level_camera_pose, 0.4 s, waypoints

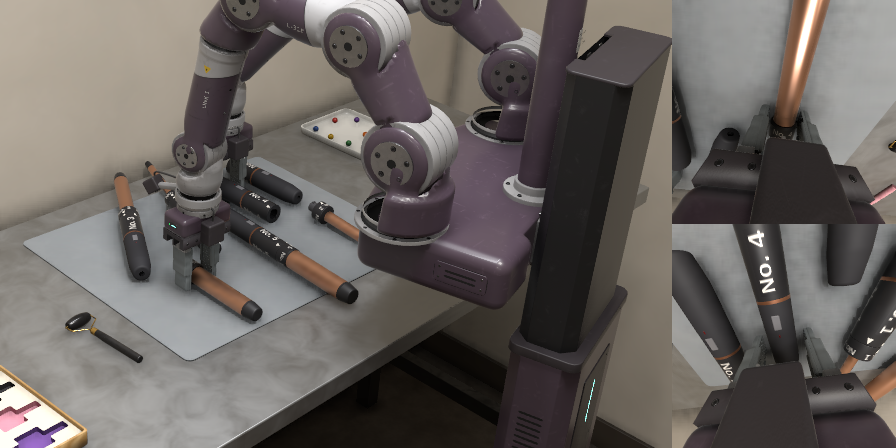R -133 947 1793, 1 100 0, -67 1 -74, 55. L -151 946 1497, -1 100 1, -69 0 -73, 41. Base. Camera 1814, 4 49 87, 100 -7 0
R467737698501600500433501426055 L462736624499600501431500427041 B500500500

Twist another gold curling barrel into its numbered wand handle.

R467737698501600500433501426024 L462736624499600501431500427001
